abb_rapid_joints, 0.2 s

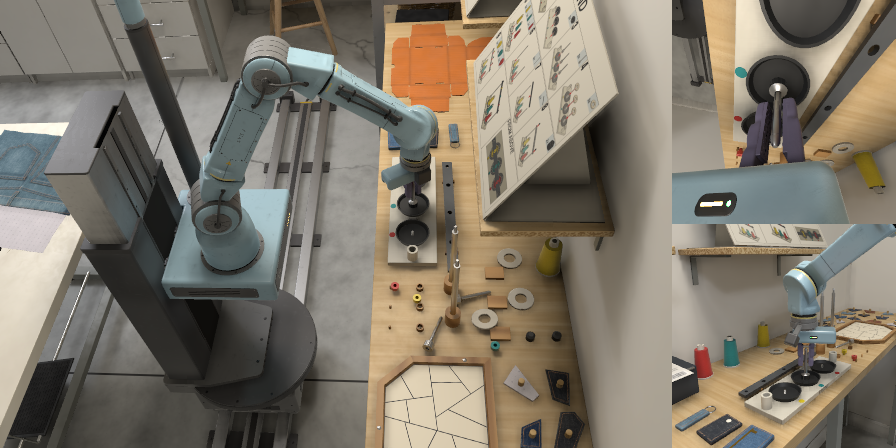R joints -15 23 -13 104 -11 62 43, 532 42 72, 0 0 -100, 87 50 0, 14. Torso joints 405. Base. Camera 535 -960 1169, -13 63 -77, 99 8 -10
MoveAbsJ [-14.9,22.9,-12.7,104.2,-10.7,62.4,42.6], vmax, fine, tool0;
g_MoveTo 13.7;
Set_torso [405.4];
Set_base [0.0,0.0,0.0];

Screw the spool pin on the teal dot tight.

MoveAbsJ [-10.0,22.3,-6.0,104.7,-13.7,61.9,17.9], vmax, fine, tool0;
Set_base [0.0,0.1,0.0];
